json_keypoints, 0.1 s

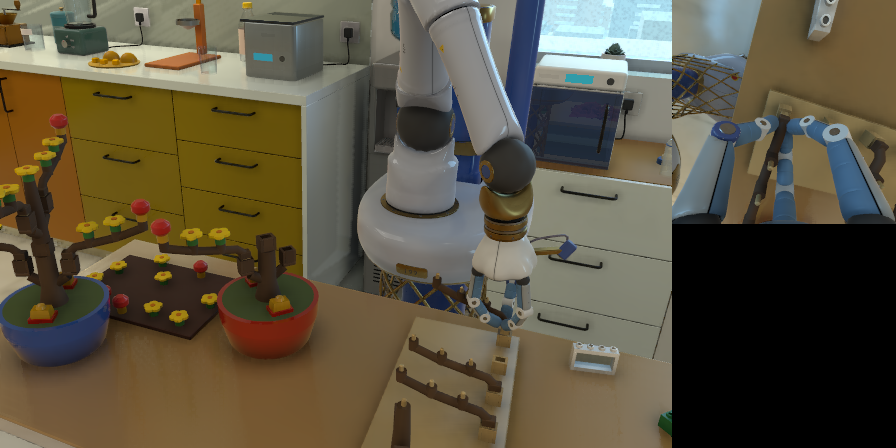R 366 222 58, -5 9 -99, 99 -15 -7, 8, tips 0 -15 145, 8 7 143, -8 6 143. Base. Camera 1198 289 585, -84 -35 -42, -39 92 1
{"arm": {"points": [372.1, 210.7, 177.2, 351.7, 223.9, 58.9, 379.3, 219.8, 57.0], "thumb": [0.0, -15.0, 144.8], "index": [8.3, 7.3, 143.4], "middle": [-7.7, 6.3, 142.7]}, "base": [0.0, 0.0, 0.000]}

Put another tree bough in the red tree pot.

{"arm": {"points": [371.9, 210.6, 177.1, 355.6, 223.1, 58.5, 375.3, 220.2, 57.1], "thumb": [0.0, 2.1, 135.7], "index": [-4.9, -7.6, 132.3], "middle": [2.5, -4.8, 135.5]}, "base": [0.1, 0.0, 0.000]}
